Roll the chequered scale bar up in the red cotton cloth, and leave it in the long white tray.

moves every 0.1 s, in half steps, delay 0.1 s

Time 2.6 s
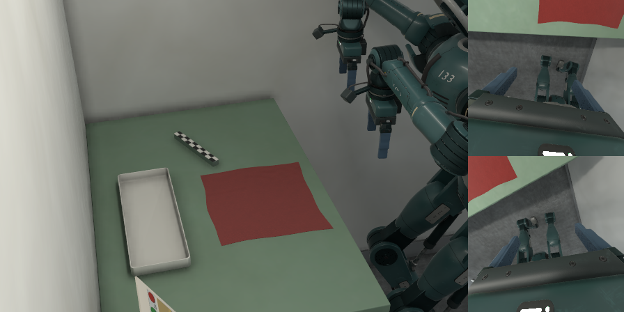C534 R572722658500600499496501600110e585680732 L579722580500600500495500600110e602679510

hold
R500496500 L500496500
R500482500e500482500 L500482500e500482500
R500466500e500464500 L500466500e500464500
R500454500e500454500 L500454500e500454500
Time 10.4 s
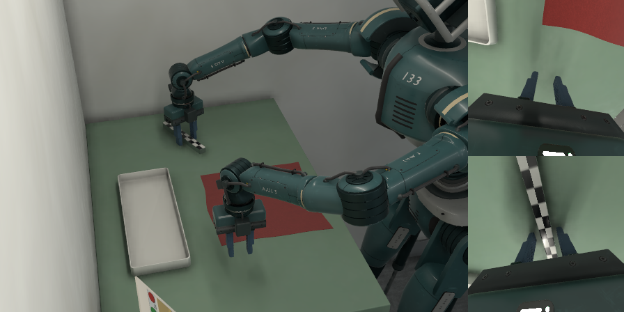C534 R456774668500600500579500562037e526696679 L496763531500600500598500521032e554689486

R500500500500500500467
hold
hold
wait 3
R506460500
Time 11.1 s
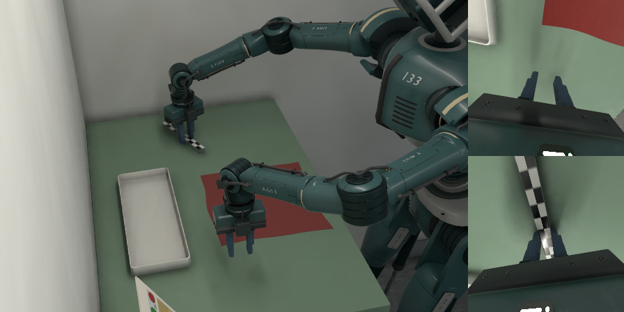C534 R456774669500600500579500562021e526696679 L496763531500600500598500521032e553689486

R516422497
R525424475502506501500
R533454446500510500500
R539482422500512500500e503478509
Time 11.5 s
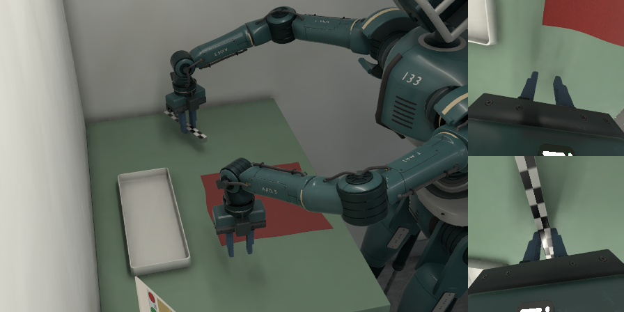C534 R459763667500600500580500560021e529689685 L497763531500600500598500521032e553689486

R543494411500514500500
R544502407500516500500
R544502407500516500500
R543502405500516500500
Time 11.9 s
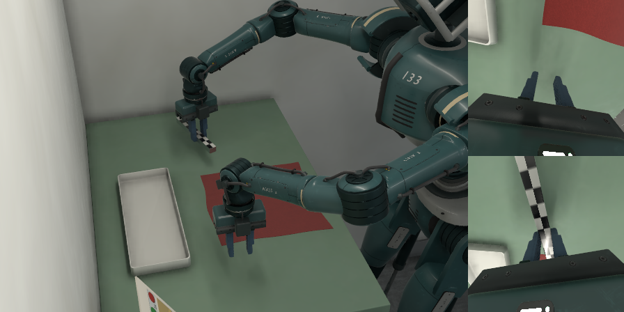C534 R468761649500600500585500552021e530686686 L496763531500600500598500521032e553689486

R543502405500516500500
R545502405498516499500
R544502407498514499500e481496468
R545502405500514500500e479494461
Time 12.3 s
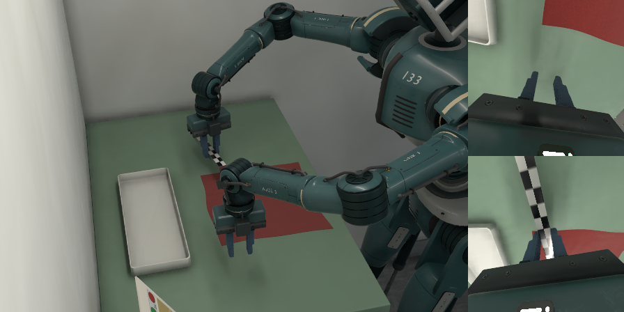C534 R477762629500600500591500541021e527686681 L496763531500600500598500521032e553689486

R545500405500516500500e474498451
R545500405500516500500
R543502409500516500500
R541504410499516502500
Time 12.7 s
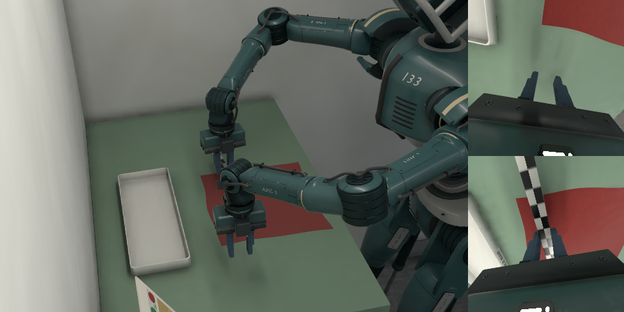C534 R487762609500600500595500531021e522686672 L497764531500600500598500521032e554690486

R540514420500514500500
R527524444500508500500
R511534472500504500500
R504544493
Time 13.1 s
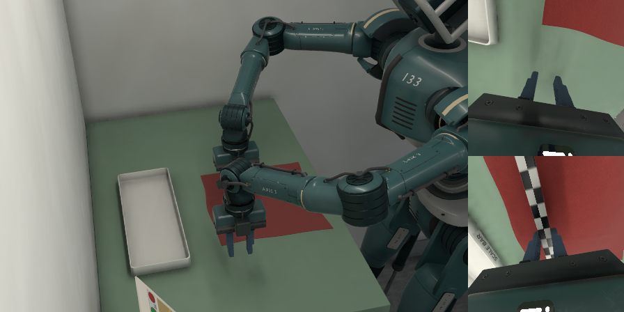C534 R495765593500600500598500522021e518688660 L496763531500600500598500521032e554690486

R501544498500500500515
R500530500
R500510500
hold
